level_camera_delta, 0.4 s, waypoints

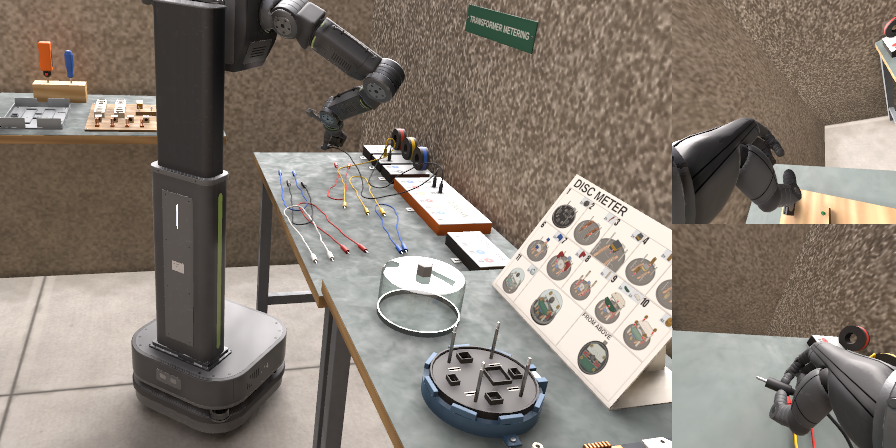R 25 665 2131, -23 96 14, 46 -1 89, 2, tips 14 28 90, 15 47 91, 5 38 53, -8 35 48, -18 35 43. L -452 381 2397, 0 100 0, -60 0 -80, 11, tips 15 -23 91, 14 -56 92, 5 -37 63, -9 -34 55, -18 -33 50. Base. Camera 731, 3 40 91, 100 -8 0

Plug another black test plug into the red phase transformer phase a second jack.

R545480531487483467498t501507497i501493496m500500500r499500500l500500500 L500500500500500500499i500500500m500500499r500500499l500500500 B500500500
